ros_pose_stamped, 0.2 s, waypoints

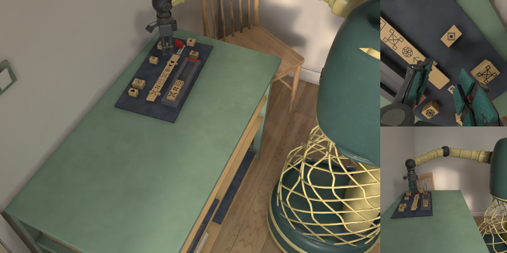R 868 -128 82, -1 0 -100, 47 -88 -1, 48. Camera 231 1181 1272, 25 -59 -77, -94 -35 -3
pose: {position: {x: 0.8681, y: -0.1283, z: 0.0818}, orientation: {x: -0.970, y: -0.243, z: 0.007, w: 0.002}}
gripper: {position: 0.0475}

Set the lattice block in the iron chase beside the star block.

pose: {position: {x: 0.8990, y: -0.1696, z: 0.0816}, orientation: {x: -0.995, y: -0.097, z: 0.003, w: -0.001}}
